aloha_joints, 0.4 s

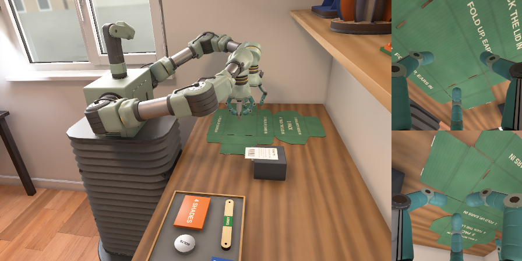R joints 101 6 -82 78 -120 119 124, 507 49 142, -1 8 -100, 0 100 8, 32, tips 0 -24 132, 21 12 133, -21 12 133. L joints 118 37 -118 85 -98 100 10, 549 255 121, 0 0 -100, 100 -1 0, 80, tips 0 48 147, 41 -24 147, -41 -24 146. Torso joints 245. Base. Camera 565 -1003 622, -21 87 -46, 98 20 -7
[2.065, 0.647, -2.054, 1.490, -1.703, 1.737, 0.182, 0.56, 0.000, 0.048, 0.147, 0.041, -0.024, 0.147, -0.041, -0.024, 0.146, 1.762, 0.103, -1.435, 1.361, -2.086, 2.074, 2.162, 0.22, 0.000, -0.024, 0.132, 0.021, 0.012, 0.133, -0.021, 0.012, 0.133, 0.245, 0.000, 0.000, 0.000]

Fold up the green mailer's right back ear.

[2.066, 0.648, -2.053, 1.492, -1.703, 1.737, 0.184, 0.56, 0.000, 0.048, 0.147, 0.042, -0.024, 0.147, -0.041, -0.024, 0.147, 1.725, -0.036, -1.479, 0.896, -2.067, 1.974, 1.884, 0.23, 0.000, -0.024, 0.132, 0.020, 0.012, 0.133, -0.020, 0.012, 0.133, 0.245, 0.000, 0.000, 0.000]
